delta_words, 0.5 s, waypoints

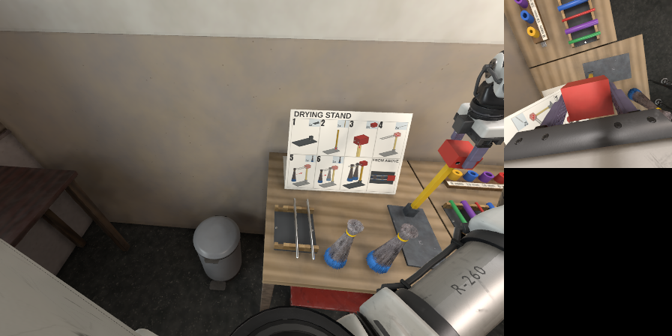R 555 397 445, 17 99 -3, -14 0 -99, 70. Base. Camera 685, 0 71 70, 100 0 0

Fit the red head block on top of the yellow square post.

R down 13 tipaway 0 close 10 B500500500
